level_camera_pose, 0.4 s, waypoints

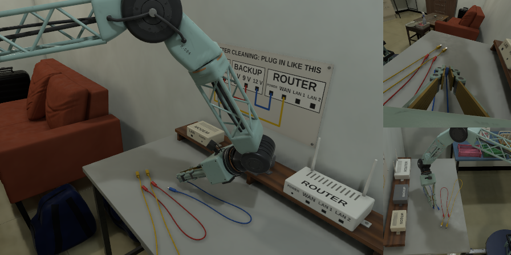R -23 617 856, -64 59 49, 61 0 79, 11. Base. Camera 672, 0 44 90, 100 -1 0
R494654464436559549561500579011 B500500500

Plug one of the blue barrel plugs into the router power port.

R512644452467559574591500541000
